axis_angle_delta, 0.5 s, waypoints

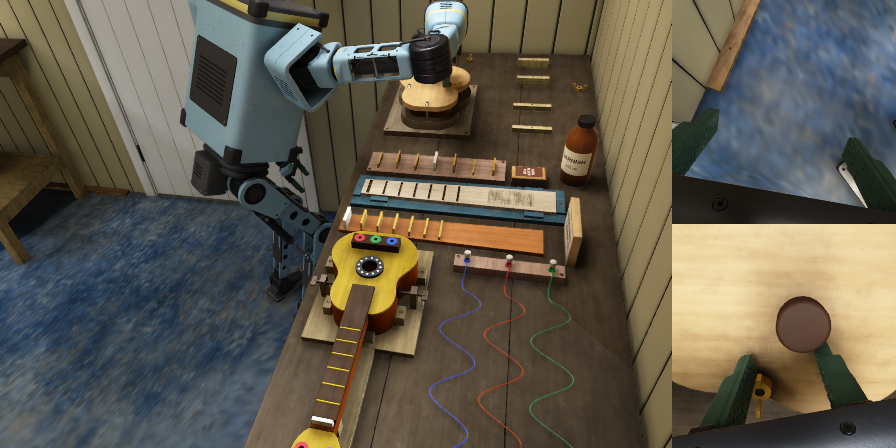R 463 -355 995, 0 0 -100, 61 79 0, 52. L 259 272 361, 38 -36 -85, -70 -72 -1, 110. Base. Camera -680 -1447 1825, 40 63 -66, 79 -60 -10

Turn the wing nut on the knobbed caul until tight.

right position: 4.0 -0.3 0.0; rotation: -0.01 -0.01 1.00 10.7; gripper: 5.1
left position: 0.0 0.0 0.0
base: 0.0 0.0 0.0
